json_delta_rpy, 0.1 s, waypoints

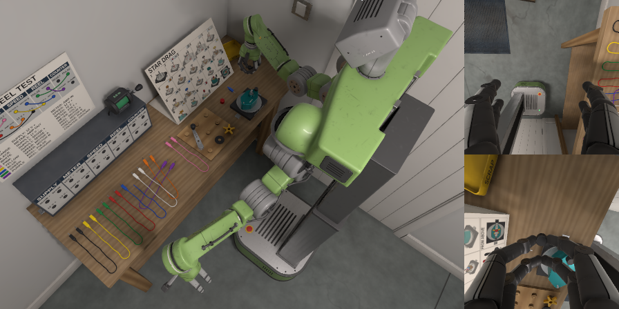R 544 -297 123, -1 0 -100, -97 -26 0, 12, tips 18 -14 147, 18 14 147, -18 5 144, -18 -6 143. L 151 567 190, 1 -1 -100, 100 0 1, 126, tips 18 74 147, 18 -74 147, -18 -74 147, -18 74 147. Base. Camera -26 639 1309, 26 -39 -88, -79 -62 4

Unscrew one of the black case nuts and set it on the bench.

{"right": {"position": {"x": 40.6, "y": -53.0, "z": -44.3}, "rotation": {"roll": -0.3, "pitch": -0.4, "yaw": -44.8}, "grip": 0.01, "thumb": {"thumb_x": 0.1, "thumb_y": 13.2, "thumb_z": -5.2}, "index": {"index_x": 0.0, "index_y": -18.4, "index_z": -8.0}, "middle": {"middle_x": 0.0, "middle_y": -8.6, "middle_z": -4.1}, "ring": {"ring_x": 0.0, "ring_y": 8.7, "ring_z": -4.1}}, "left": {"position": {"x": 0.3, "y": 0.5, "z": -0.4}, "rotation": {"roll": 0.2, "pitch": 0.6, "yaw": -0.6}}, "base": {"forward": 0.5, "left": -0.3, "turn_left": 0.0}}
